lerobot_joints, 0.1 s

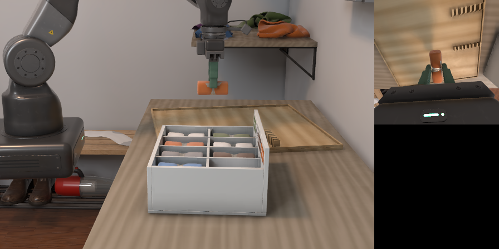R joints -17 34 89 1 56 19, 530 80 145, 0 1 -100, -4 -100 -1, 28. Torso joints 425. Base. Camera 363 -1267 419, 7 96 -28, 100 -7 0
{"j1.pos": -17.2, "j2.pos": 34.0, "j3.pos": 89.5, "j4.pos": 0.6, "j5.pos": 56.4, "j6.pos": 19.1, "grip.pos": 25, "t1.pos": 425.5, "forward.pos": 0.0, "left.pos": 0.0, "turn_left.pos": 0.0}

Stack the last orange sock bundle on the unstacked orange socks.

{"j1.pos": -11.2, "j2.pos": 32.8, "j3.pos": 90.7, "j4.pos": -0.1, "j5.pos": 56.6, "j6.pos": 14.1, "grip.pos": 14, "t1.pos": 425.5, "forward.pos": 0.0, "left.pos": 0.0, "turn_left.pos": 0.0}
